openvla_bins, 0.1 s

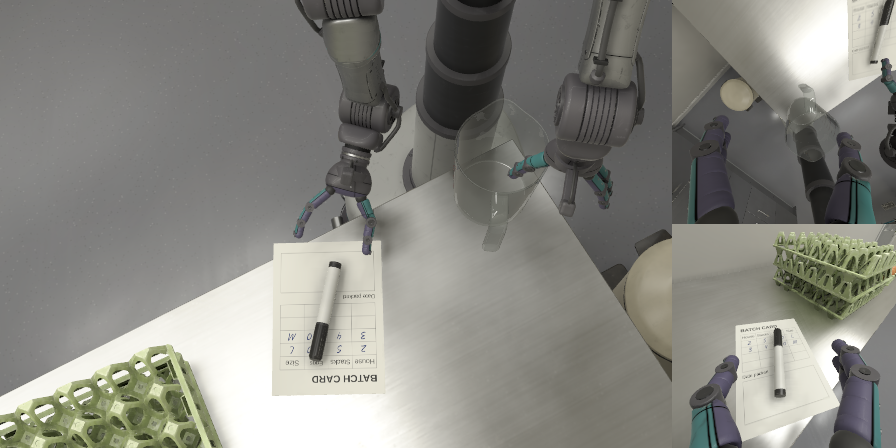R -3 18 1147, -25 96 11, -97 -25 -2, 77, tips 0 -44 97, 8 44 97, -8 45 97. L 241 -43 981, 5 35 94, -95 -27 15, 83, tips 0 50 96, 8 -49 97, -8 -49 97. Camera 1190, -5 -35 -94

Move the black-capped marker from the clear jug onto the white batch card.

128 126 124 128 128 128 255 128 128 128 128 128 128 128 128 128 128 128 128 128 128 128 255 128 128 128 128 128 128 128 128 128
